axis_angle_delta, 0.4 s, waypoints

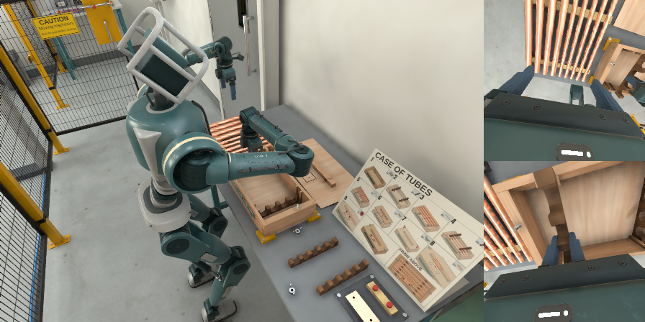R 329 10 124, 1 0 -100, 0 -100 0, 20. L 360 298 298, 1 3 -100, -1 -100 -3, 110. Base. Camera -55 -860 941, 27 70 -66, 90 -42 -8

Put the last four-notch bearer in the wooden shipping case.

right position: 0.0 0.6 -0.6; rotation: 0.98 -0.20 0.06 0.4; gripper: 1.0
left position: 0.0 0.0 0.0
base: 0.0 0.0 0.0
